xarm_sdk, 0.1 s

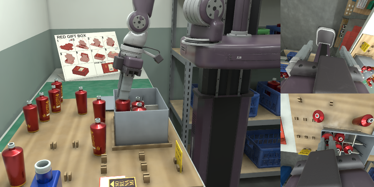R 138 -460 1006, 7 -23 -97, -96 -28 0, 14. L 351 12 1072, 0 0 -100, 0 -100 0, 94. Base. Camera 912 -492 1277, -94 11 -33, 11 99 0
right.set_servo_cartesian([138.1, -459.9, 1005.9, -179.8, -13.7, -73.7])
right.set_gripper_position(131)
left.set_servo_cartesian([350.8, 11.6, 1072.2, -179.9, -0.1, 0.0])
left.set_gripper_position(850)
base.move(0.0, 0.0, 0.0)

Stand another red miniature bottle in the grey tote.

right.set_servo_cartesian([138.2, -457.5, 971.4, -179.8, -14.0, -73.7])
right.set_gripper_position(0)
left.set_servo_cartesian([350.4, 12.7, 1071.8, -179.9, -0.1, 0.0])
